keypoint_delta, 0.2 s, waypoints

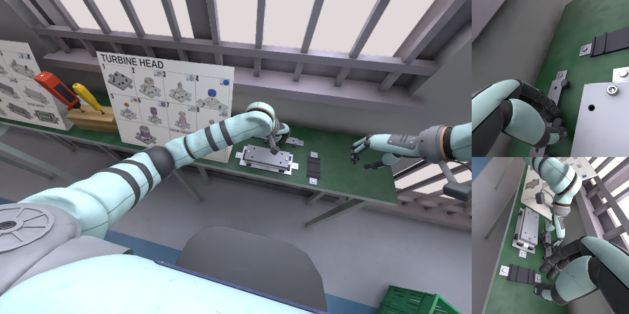R 290 381 192, 0 100 0, -72 0 70, 14, tips 13 27 105, 20 53 105, 6 53 105. L 130 525 349, 0 100 0, -81 0 -59, 16, tips 13 -26 105, 20 -54 105, 5 -54 105. Base. Head 14 52. Camera 1323, -3 87 49, 100 4 0

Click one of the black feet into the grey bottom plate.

R500500500503500497497500503t500500500i500500500m500500500 L500500500506501505493501495t500495500i500505500m500504500
